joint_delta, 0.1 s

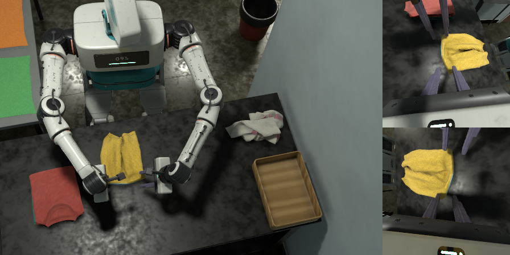R joints 99 6 -112 39 -55 97 -61, 548 -102 53, -31 9 -95, 95 4 -30, 39. L joints 94 16 -99 50 130 -85 -57, 548 43 65, -26 -46 -85, -96 2 28, 39. Torso joints 199. Base. Camera 1182 7 1882, -41 12 -90, 13 99 7

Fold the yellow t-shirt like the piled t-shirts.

R496512500515499490505500 L489506501519501525540500 B500500500
